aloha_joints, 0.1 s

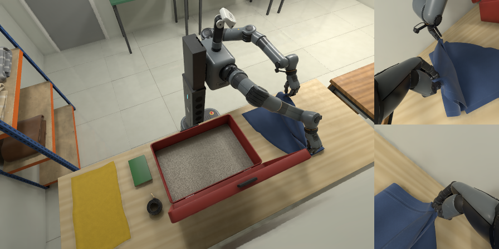R joints 54 124 -90 103 69 -54 97, 341 -744 98, -1 1 -100, 4 -100 -1, 0, tips 16 53 118, 24 56 124, 6 58 124, -13 53 121. L joints 107 -2 -76 65 102 -49 1, 425 -374 170, 0 -1 -100, -4 100 -1, 0, tips 19 -46 120, 25 -63 125, 6 -60 125, -13 -54 121. Torso joints 565. Base. Camera -490 -944 1172, 16 51 -85, 93 -36 -4
[1.872, -0.043, -1.332, 1.142, 1.774, -0.854, 0.018, 0.00, 0.019, -0.046, 0.120, 0.025, -0.063, 0.125, 0.006, -0.060, 0.125, -0.013, -0.054, 0.121, 0.947, 2.173, -1.578, 1.801, 1.208, -0.937, 1.690, 0.00, 0.016, 0.053, 0.118, 0.024, 0.056, 0.124, 0.006, 0.058, 0.124, -0.013, 0.053, 0.121, 0.565, 0.000, 0.000, 0.000]

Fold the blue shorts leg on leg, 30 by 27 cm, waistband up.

[1.865, -0.059, -1.320, 1.097, 1.780, -0.867, -0.018, 0.00, 0.021, -0.067, 0.109, 0.023, -0.042, 0.117, 0.006, -0.051, 0.120, -0.013, -0.055, 0.121, 0.949, 2.151, -1.569, 1.785, 1.207, -0.951, 1.692, 0.00, 0.021, 0.069, 0.109, 0.023, 0.040, 0.117, 0.006, 0.049, 0.120, -0.013, 0.053, 0.121, 0.565, -0.008, 0.000, 0.000]
